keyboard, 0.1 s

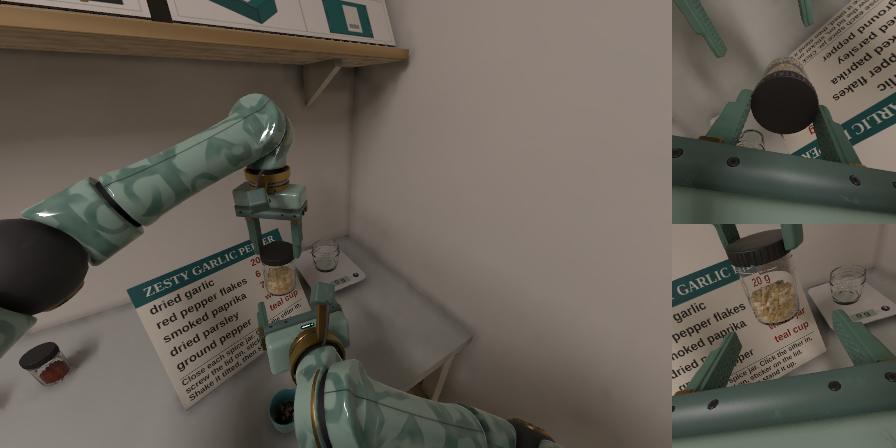R -76 326 315, -37 23 90, 92 0 38, 95. L -108 256 378, -1 100 0, -99 -1 15, 64. Base. Camera 507, 0 48 88, 100 0 0

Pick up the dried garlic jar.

L> r1 e7 x10
